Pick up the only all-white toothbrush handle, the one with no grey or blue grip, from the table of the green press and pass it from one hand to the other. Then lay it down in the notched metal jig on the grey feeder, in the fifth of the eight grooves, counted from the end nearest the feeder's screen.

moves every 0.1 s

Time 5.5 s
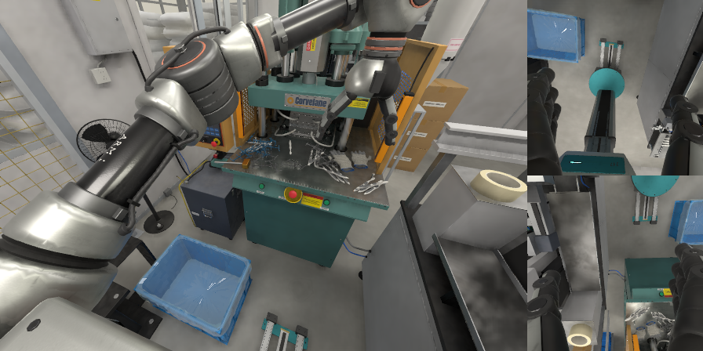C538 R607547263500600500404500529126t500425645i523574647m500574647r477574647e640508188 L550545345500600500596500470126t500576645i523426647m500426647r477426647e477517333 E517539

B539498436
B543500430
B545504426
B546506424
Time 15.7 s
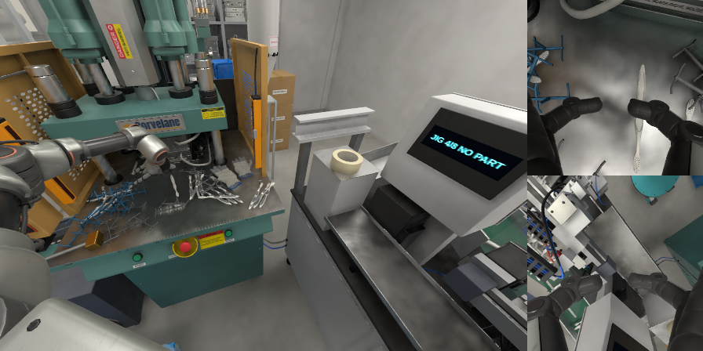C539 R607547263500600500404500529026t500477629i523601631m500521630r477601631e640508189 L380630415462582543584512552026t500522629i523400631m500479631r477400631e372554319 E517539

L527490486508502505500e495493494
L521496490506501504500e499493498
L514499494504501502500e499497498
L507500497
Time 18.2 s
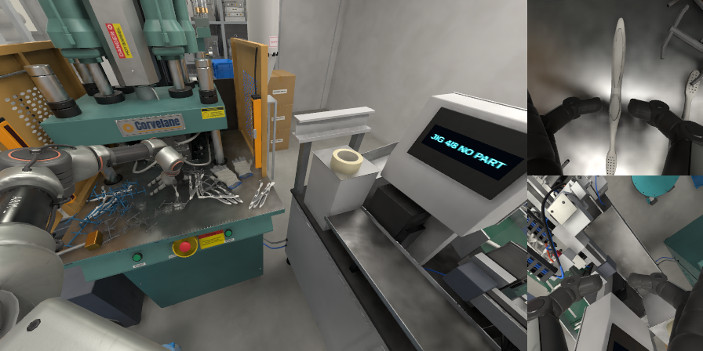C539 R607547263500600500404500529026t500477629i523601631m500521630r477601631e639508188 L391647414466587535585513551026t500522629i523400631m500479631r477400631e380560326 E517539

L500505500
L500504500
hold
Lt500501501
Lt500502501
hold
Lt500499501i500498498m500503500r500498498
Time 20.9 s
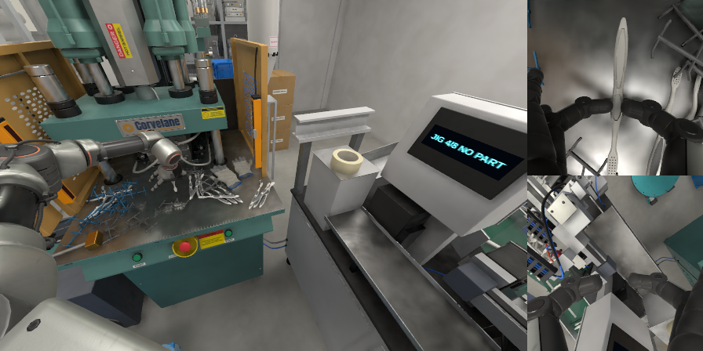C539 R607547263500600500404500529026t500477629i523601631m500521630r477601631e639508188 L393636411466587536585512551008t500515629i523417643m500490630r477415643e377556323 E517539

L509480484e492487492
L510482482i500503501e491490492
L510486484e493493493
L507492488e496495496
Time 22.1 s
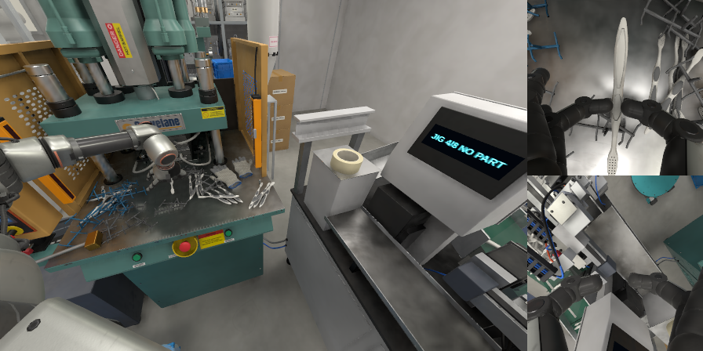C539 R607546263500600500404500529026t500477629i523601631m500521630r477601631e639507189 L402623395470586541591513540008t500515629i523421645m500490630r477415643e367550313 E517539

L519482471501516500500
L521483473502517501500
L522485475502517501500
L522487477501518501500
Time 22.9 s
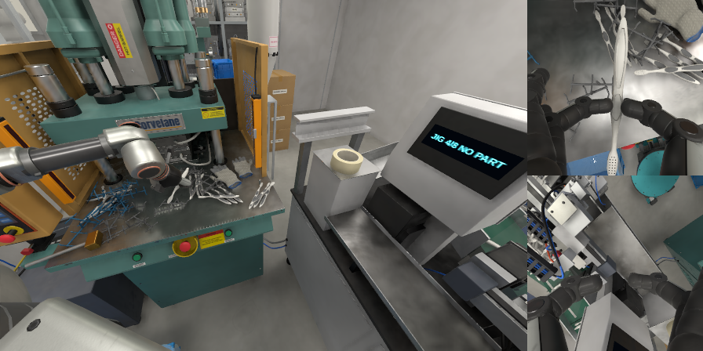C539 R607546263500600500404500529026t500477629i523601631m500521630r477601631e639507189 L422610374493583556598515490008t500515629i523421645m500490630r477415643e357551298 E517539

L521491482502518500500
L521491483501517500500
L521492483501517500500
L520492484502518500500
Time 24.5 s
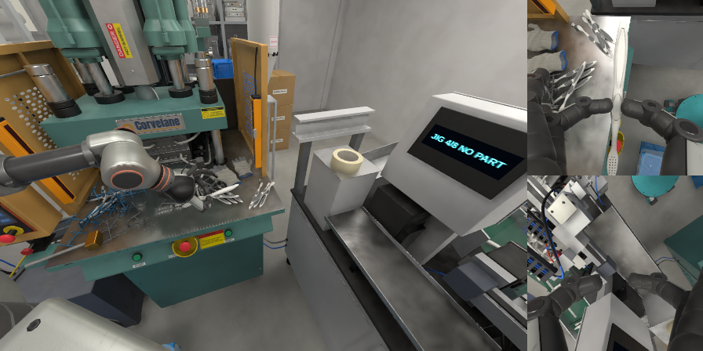C539 R607546263500600500404500529026t500477629i523601631m500521630r477601631e639507189 L460597348548577542538525411008t500515629i523421645m500490630r477415643e354553293 E517539

L521495488502517501500e506492510
L522495488502518500500
L522495488501518500500
L522495488501517500500
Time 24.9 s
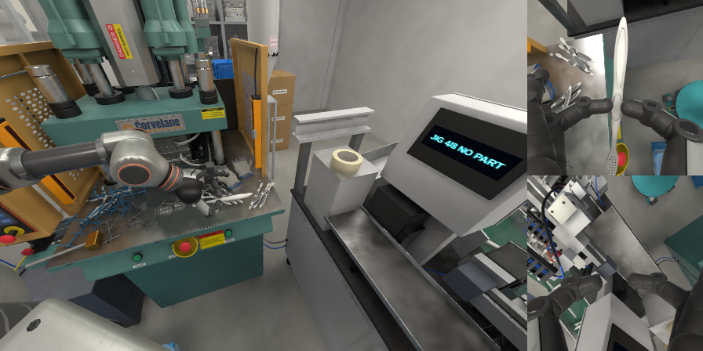C539 R607547263500600500404500529026t500477629i523601631m500521630r477601631e640508189 L469595342556577530513528405008t500515629i523421645m500490630r477415643e357550299 E517539

L522496488502517500500
L522496488502518501500
L523496488502518501500
L524496489502517500500
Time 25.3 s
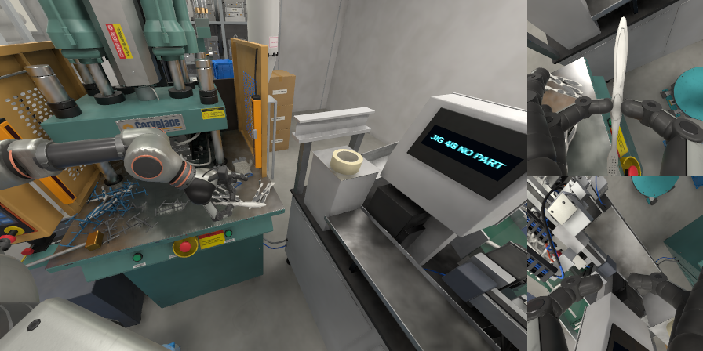C539 R607547263500600500404500529026t500477629i523601631m500521630r477601631e640508189 L480594336561577517487531406008t500515629i523421645m500490630r477415643e362548307 E517539

L524496489501517500500e516491520
L523496489501518500500
L523497489502518500500
L523498489502517500500
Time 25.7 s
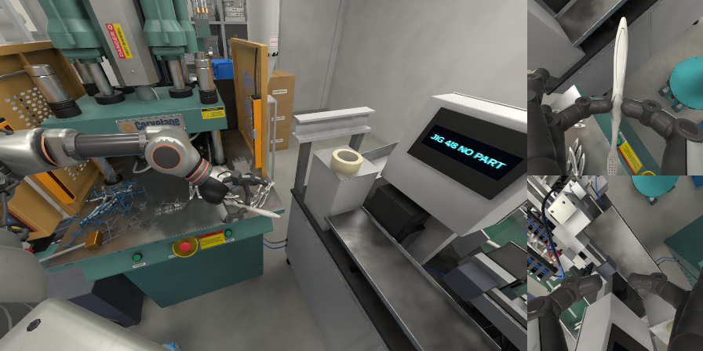C539 R607547263500600500404500529026t500477629i523601631m500521630r477601631e639508189 L490592331563577502462533414008t500515629i523421645m500490630r477415643e370545316 E517539

L521498491502515500500
L517498493501513500500
L513498495501509500500
L509499496501506500500
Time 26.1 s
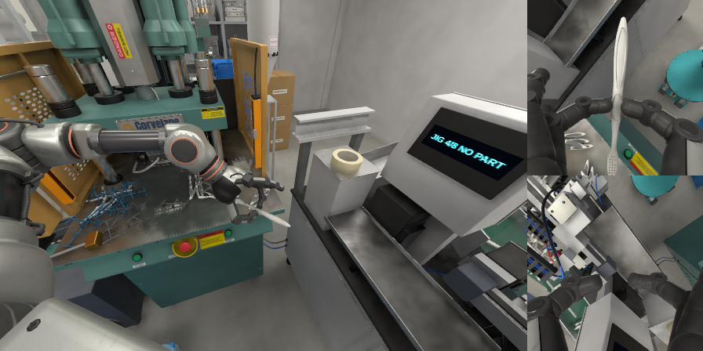C539 R607547263500600500404500529026t500477629i523601631m500521630r477601631e639508188 L496591328562578493448534422008t500515629i523421645m500490630r477415643e377544323 E517539

L504500497500504500500
L501500499500501500500
hold
hold
hold
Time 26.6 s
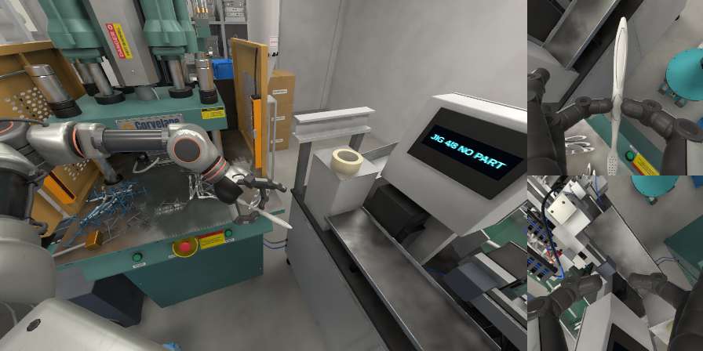C539 R607547263500600500404500529026t500477629i523601631m500521630r477601631e640508189 L498591328562578491446535423008t500515629i523421645m500490630r477415643e379544324 E517539

B500500494
B500500482
B500500469
B500500458
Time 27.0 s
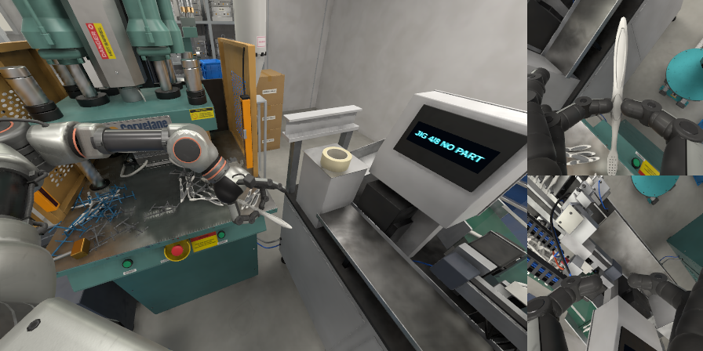C539 R607547263500600500404500529026t500477629i523601631m500521630r477601631e640508191 L498591328562578491446535423008t500515629i523421645m500490630r477415643e377544322 E517539

B500500449
B500500440
B500500433
B500500428
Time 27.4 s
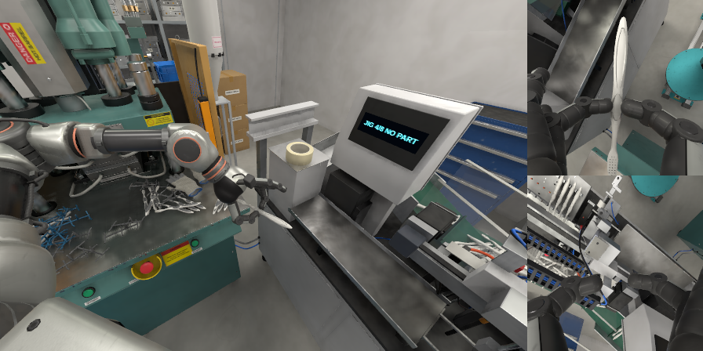C539 R607547263500600500404500529026t500477629i523601631m500521630r477601631e640508192 L498591328562578491446535423008t500515629i523421645m500490630r477415643e376544321 E517539

B500500425
B500500424
B500500426
B500500430
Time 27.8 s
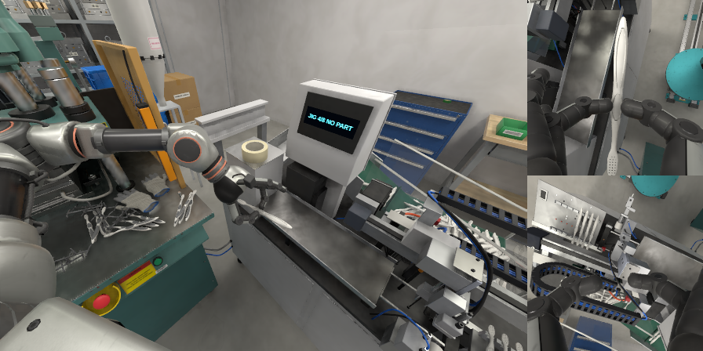C539 R607547263500600500404500529026t500477629i523601631m500521630r477601631e639508188 L498591328562578491446534423008t500515629i523421645m500490630r477415643e379544324 E517539

B500500436
B500500444
B500500453
Lt500493495i500501501m500510495 B500500463
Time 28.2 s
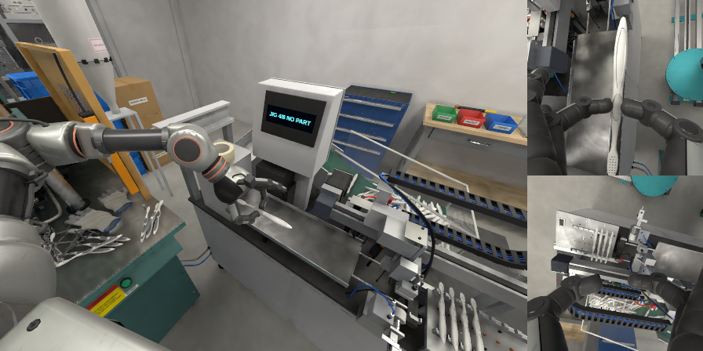C539 R607547263500600500404500529026t500477629i523601631m500521630r477601631e640508191 L498591328562578491446534423008t500515629i523421645m500490630r477415643e377544323 E517539

B500500475
B500500487
hold
hold
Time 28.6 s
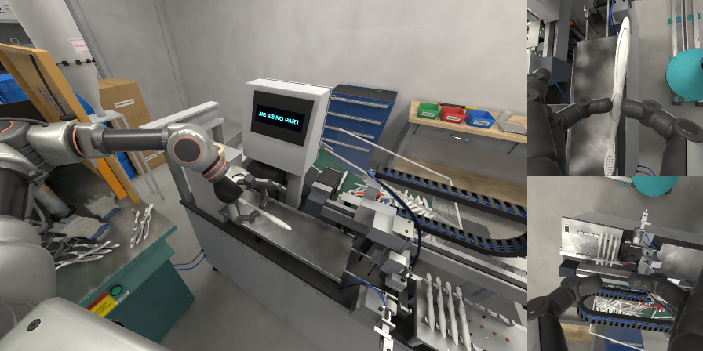C539 R607547263500600500404500529026t500477629i523601631m500521630r477601631e639508188 L498591328562578491446535423008t500515629i523422645m500490631r477415643e379544324 E517539

hold
hold
hold
E497501
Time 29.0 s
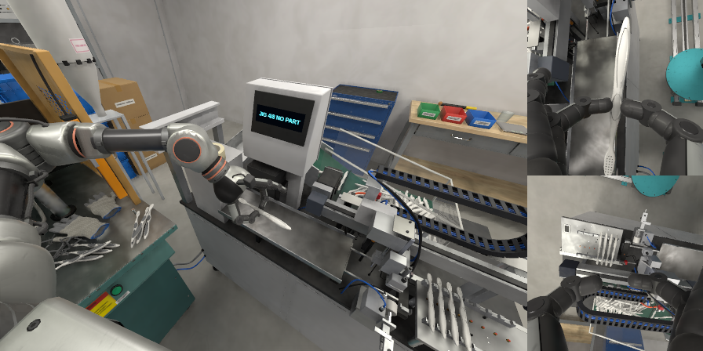C539 R607547263500600500404500529026t500477629i523601631m500521630r477601631e639508189 L498591328562578491446535423008t500515629i523422646m500490631r477415643e379544324 E517539

E479504
E448509
E415515
E393520
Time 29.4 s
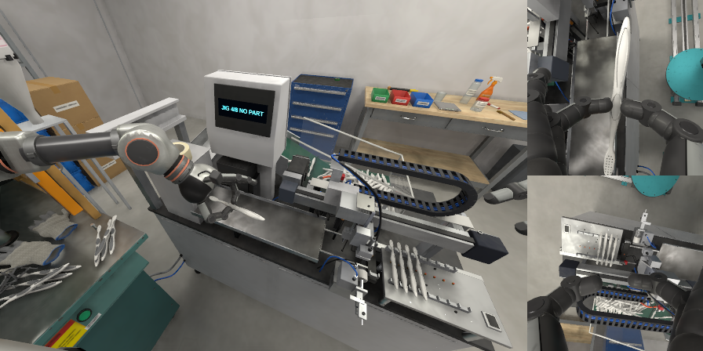C541 R596546288500600500400500506026t500477629i523601631m500521630r477601631e645507224 L474590325562578506466535413008t500515629i523422646m500490631r477415643e360543293 E503541

E389521
E405518
E437511
hold
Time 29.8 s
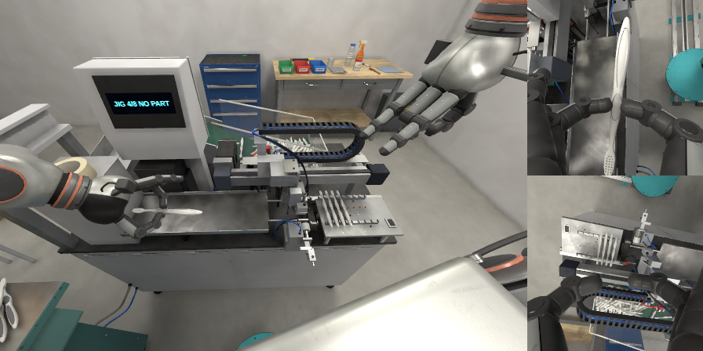C545 R568544320500600500405500470026t500477629i523601631m500521630r477601631e637505277 L442589311556578528499535406008t500515629i523422646m500490631r477415643e346542240 E482545

hold
hold
hold
hold
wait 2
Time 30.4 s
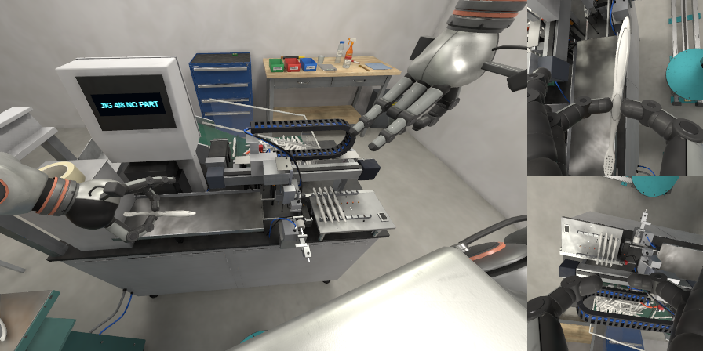C545 R564544323500600500406500466026t500477629i523601631m500521630r477601631e635505283 L438589308555578531503535406008t500515629i523422646m500490631r477415643e345541234 E480546

Re498493493
Re494483484
Re492478478 Lt500494497m500511493
Re490477477
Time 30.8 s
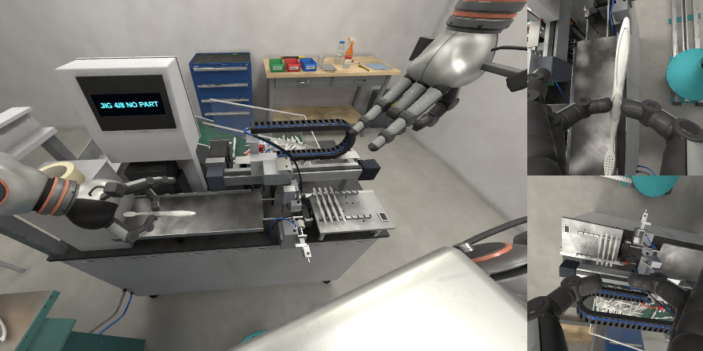C545 R564544323500600499406500466026t500477629i523601631m500521630r477601631e633499277 L438589308555578531503535406008t500515629i523422646m500490631r477415643e345542234 E480546

R498504496500499502500e496489483
R496511491499498506500e507509494
R494517487498497509500
R492521484497495512500
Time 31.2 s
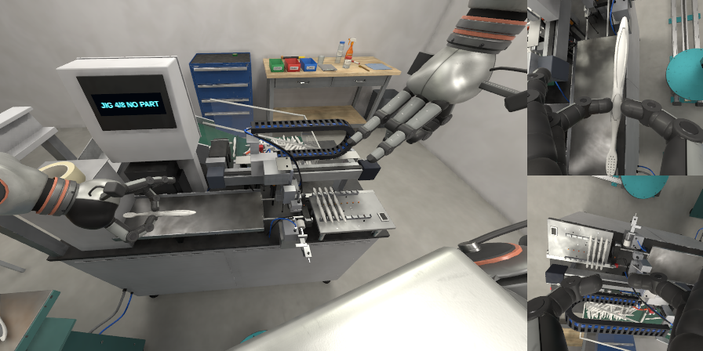C545 R563549319493600498407493463026t500477629i523601631m500521630r477601631e635501273 L438589308555578531503535406008t500515629i523422646m500490631r477415643e346542234 E480546

R490521481496494515500
R488518480496494516500
R485515481497495516500
R484511483497495516500
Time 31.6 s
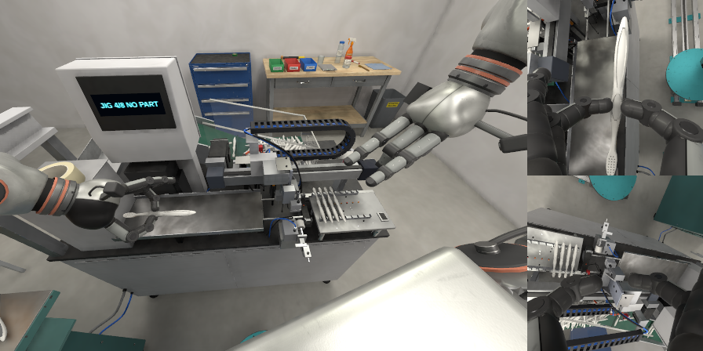C545 R555557310467594491417467456026t500477629i523601631m500521630r477601631e645523277 L438589308555578531503535406008t500515629i523422646m500490631r477415643e345542234 E480546

R483506485497494516500
R482503487498493517500
R480499489498493517500
R478494490499494517500
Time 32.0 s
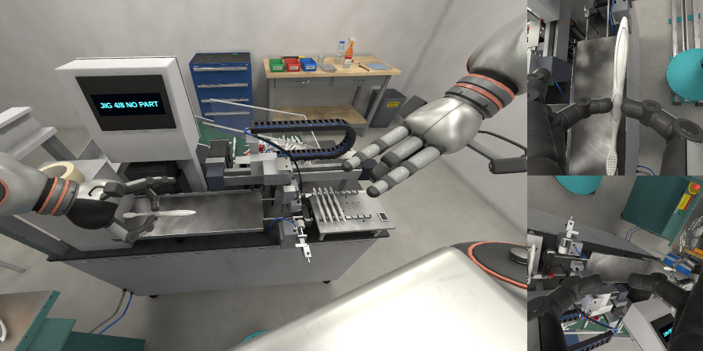C545 R546557304446583484433446449026t500477629i523601631m500521630r477601631e648536278 L438589308555578531503535406008t500515629i523422646m500490631r477415643e345542234 E480546

R475490493500494516500
R472487496501493516500
R467484499503492516500
R461482501504491515500
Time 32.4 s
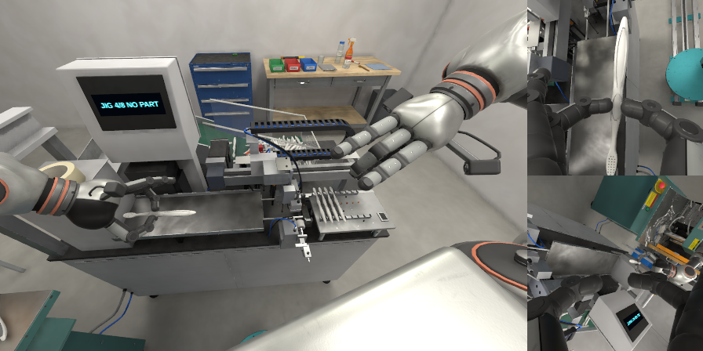C545 R533551302430569479453435441026t500477629i523601631m500521630r477601631e647542286 L438589308555578531503535406008t500515629i523422646m500490631r477415643e345542234 E480546

R457483503506490512500e460550589
R453484506508489509500e444539590
R449488506510489506500
R448493505511489502500
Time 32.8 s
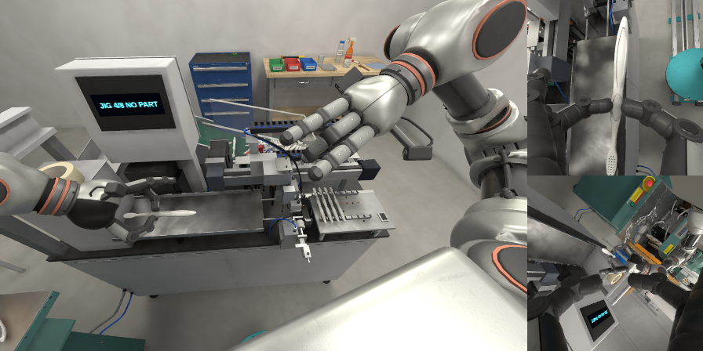C545 R512545304427563475472438427026t500477629i523601631m500521630r477601631e624558323 L438589308555578530503534406008t500515629i523422646m500490631r477415643e345541233 E480546

R450498504512489499500
R452504504513490497500
R454510505514491495500
R456514505514491494500
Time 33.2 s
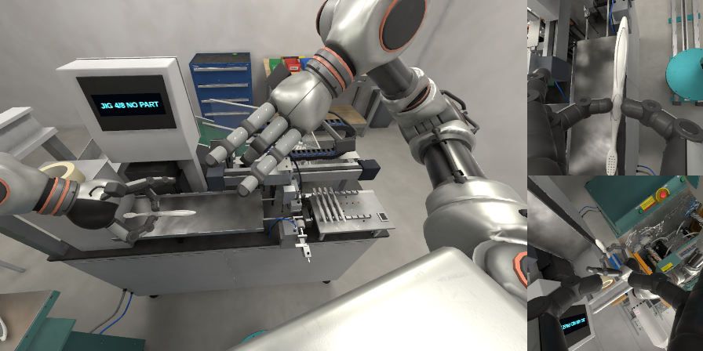C545 R491548306435572477482456412026t500477629i523601631m500521630r477601631e595554343 L438589308555578531503535406008t500515629i523422646m500490631r477415643e345541234 E480546

R458517504513491493500
R460519503513492492500
R462522502513493491500
R463525502513493490500
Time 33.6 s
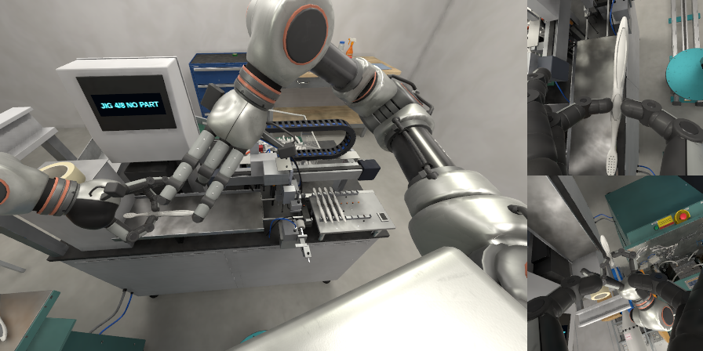C545 R473557307448584484489475404026t500477629i523601631m500521630r477601631e571548350 L438589308555578531503535406008t500515629i523422646m500490631r477415643e346542234 E480546

R464527502513493490500
R465529502513493490500
R467528501512494490500
R471526501511495491500
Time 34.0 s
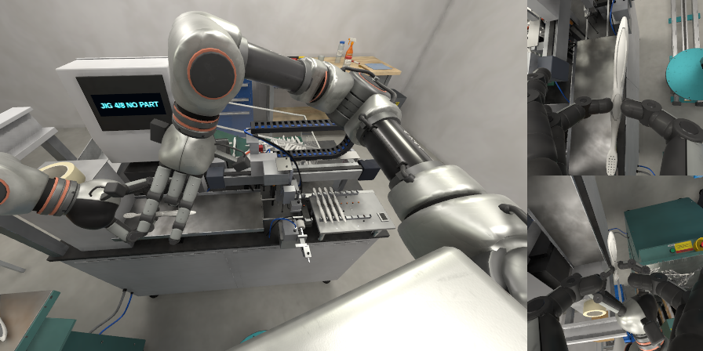C545 R458569307463593496497494400026t500477629i523601631m500521630r477601631e550543350 L438589308555578531503535406008t500515629i523422646m500490631r477415643e346542234 E480546

R479526501507497494500
R487525501503499498500
R492525501
R492526501
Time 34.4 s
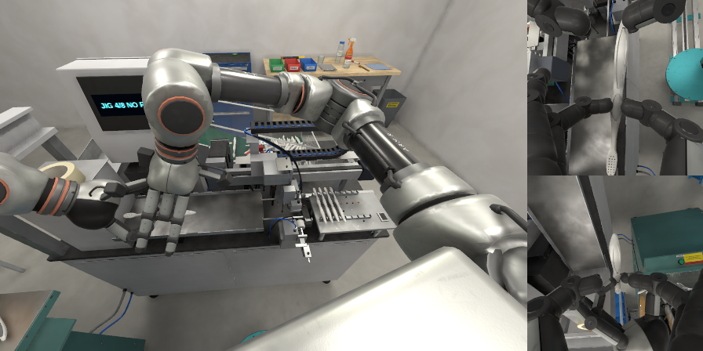C545 R452580307466594499499499400026t500477629i523601631m500521630r477601631e541545349 L438589308555578531503535406008t500515629i523422646m500490631r477415643e345542234 E480546

R492524501
R493520500
R495515499
R497510500
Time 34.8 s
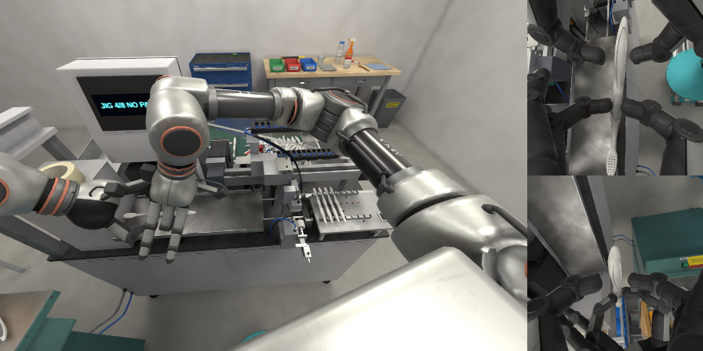C545 R449588307466594499499499400026t500477629i523601631m500521630r477601631e540550349 L438589308555578531503535406008t500515629i523422646m500490631r477415643e346542234 E480546

R498505500
hold
R500500500
hold
Rt500501499i500502498r500502498
Rt500506499m500495500
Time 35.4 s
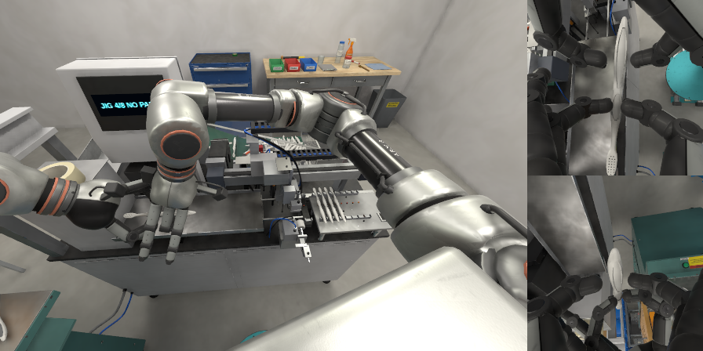C545 R449589307466594499499499400026t500477629i523601631m500521630r477601631e539551348 L438589308555578531503535406008t500515629i523422646m500490631r477415643e346542234 E480546

R500501499501502498500t500506500
Rt500504500m500495500
Rt500503500m500495500
Rt500502500m500495500
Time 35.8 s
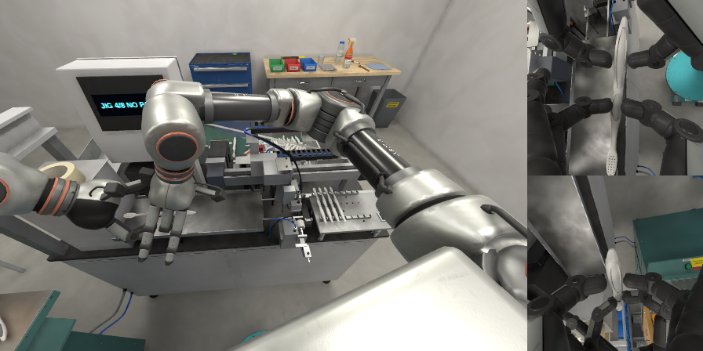C545 R449589307467595501497500400016t500482629i523600631m500516630r477600631e538550348 L438589308555578531503535406008t500515629i523422646m500490631r477415643e346542234 E480546

Rt500503500m500495500
Rt500504500m500495500
Rt500504500m500501500
Rt500500499m500499499
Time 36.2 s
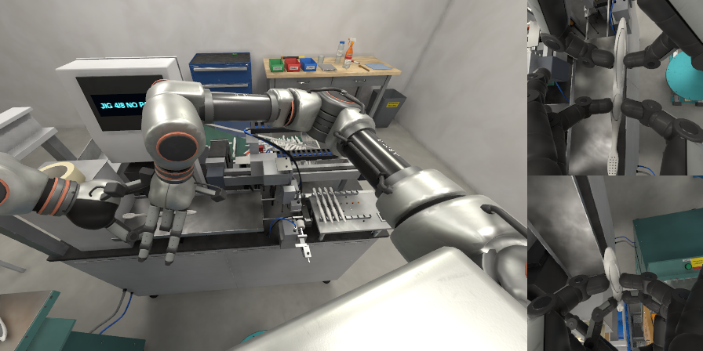C545 R449589307467595501497500400009t500485630i523600631m500512631r477600631e538550348 L438589308555578531503535406008t500515629i523422646m500490631r477415643e345542233 E480546

Rt500501498i500501499m500494497r500501499
Rt500503497i500498502m500490495r500498502
Rt500505497i500494504m500489494r500494504
Ri500493505r500493505
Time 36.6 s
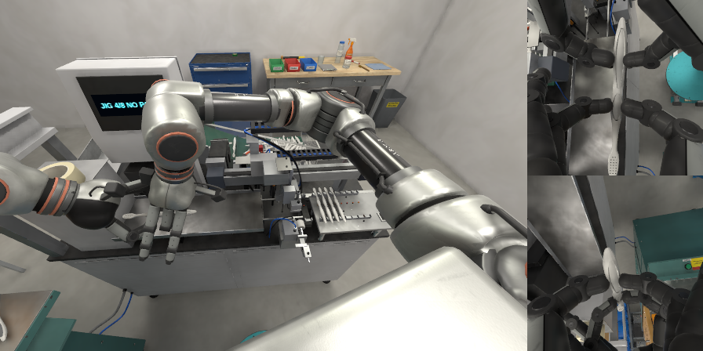C545 R449589307467595501497500400009t500485629i523596635m500511630r477596635e538550348 L438589308555578531503535406008t500515629i523422646m500490630r477415643e345542234 E480546

Rt500506497i500494505r500494505
Ri500493504m500490495r500493504 Lm500510494
Rt500503498i500493504m500494497r500493504 Lt500497498m500505497r500498499
Rt500502499i500495503m500495498r500495503 Lt500501500m500500501r500499500
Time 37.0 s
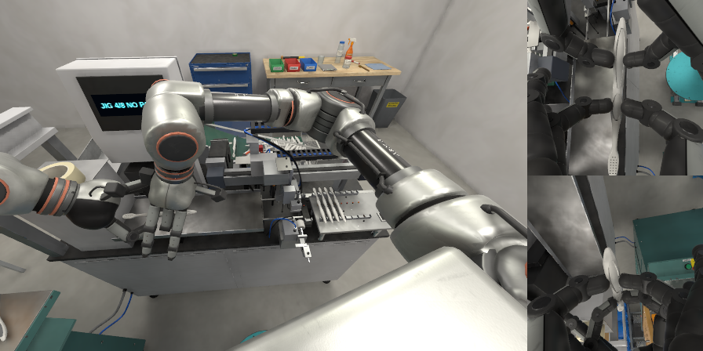C545 R449589307467595501497500400009t500485629i523588640m500511631r477588640e538550348 L438589308555578531503535406008t500515629i523422646m500490630r477415643e346542234 E480546

Ri500494503r500494503 Lm500499500
Ri500496502r500496502 Lt500502500m500498500
Ri500498501r500498501 Lt500503500m500497499r500501500
Lt500504500i500497499m500495500r500498499
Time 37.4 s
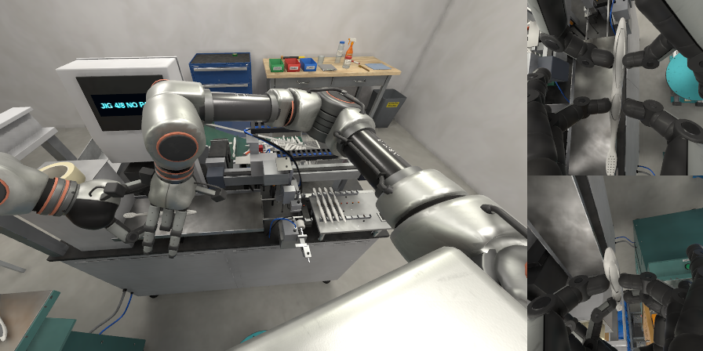C545 R449589307467595501497500400009t500485629i523584642m500511631r477584642e538550348 L438589308555578531503535406012t500517629i523422645m500488630r477416643e345542234 E480546

Lt500509500i500486492m500490500r500490493
Lt500506500i500486492r500488492
Li500487492r500490492
Rt500503499i500499501m500494497r500499501 Li500488491m500497500r500493495
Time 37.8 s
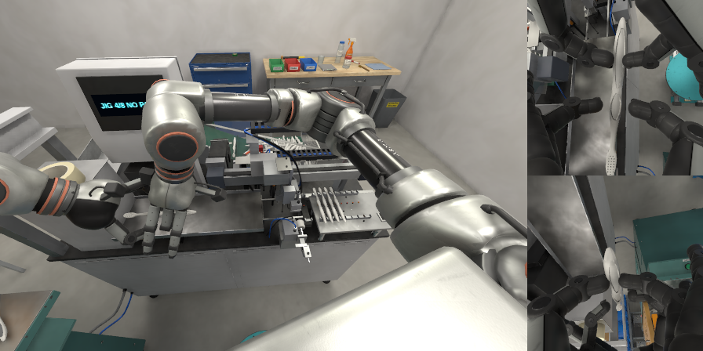C545 R449589307467595501497500400008t500485629i523584642m500511631r477584642e538550348 L438589308555578531503535406027t500523629i523407637m500479630r477406636e345542234 E480546

Li500490492
Ri500498501m500493496r500498501 Li500492494r500496497
Rt500504498i500498501r500498501 Lr500495496
Ri500498501r500498501 Lr500495495
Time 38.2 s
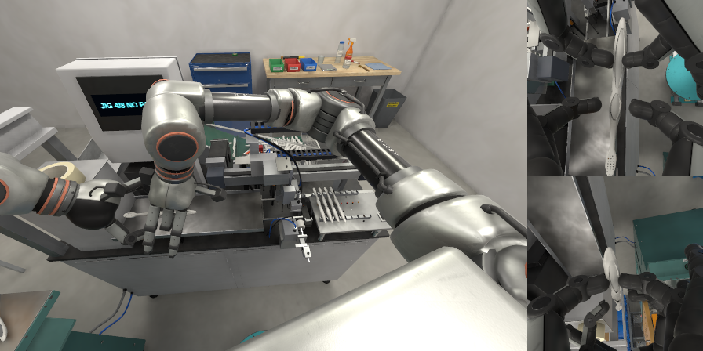C545 R449589307467595501497500400008t500485629i523582643m500511631r477582643e538550348 L438589308555578531503535406028t500524629i523398630m500478631r477401632e345542234 E480546

Ri500497501r500497501
Li500498498r500497497
L499498499r500498498
L497495498
L493491497
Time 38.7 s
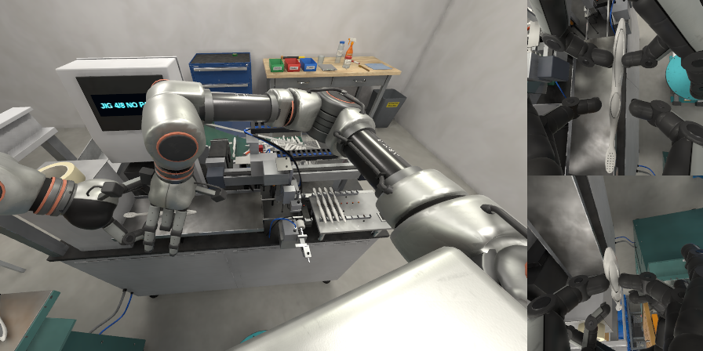C545 R449589307467595501497500400008t500485629i523579644m500511631r477579644e538550348 L438588308555578531503535406028t500524629i523399631m500478631r477402633e345541233 E480546

L490488495r500498498
L485486494
L480484493
R505499500 L473485493r500498498
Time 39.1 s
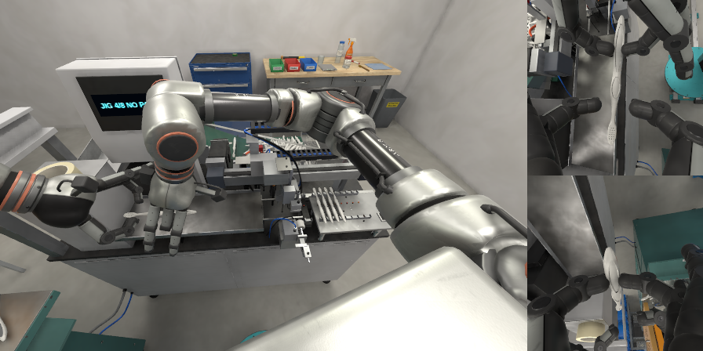C545 R449589307467595501497500400008t500485629i523579644m500511631r477579644e538550348 L431582305555578531503535406028t500524629i523399631m500478631r477403634e344542225 E480546

R512499500 L468488494
R521497500500501501500 L467490495r500496497
R530495499498502501500 L467493497
R539493499495505503500 L473496498
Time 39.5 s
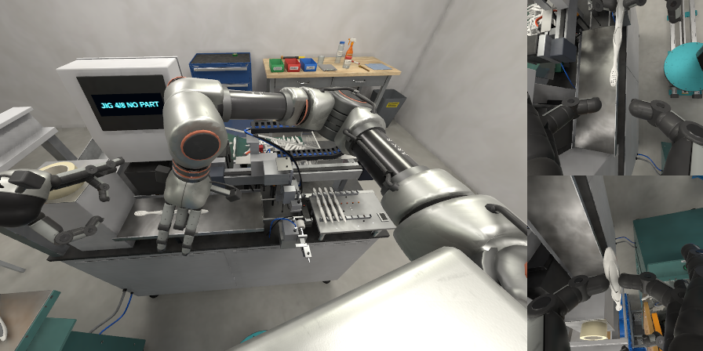C545 R458588307466594501496499400008t500485629i523579644m500511631r477579644e546551350 L417577303555578531503535406028t500524629i523399631m500478631r477403634e343545214 E480546

R545491498492508505500m500493496 L482499499r500496497
R549489500490511505500t500505497i500499501m500492495r500499501 L491500500r500496496
R550489501489512505500t500506497m500491495 Lr500497497
R550490503490512504500m500490494
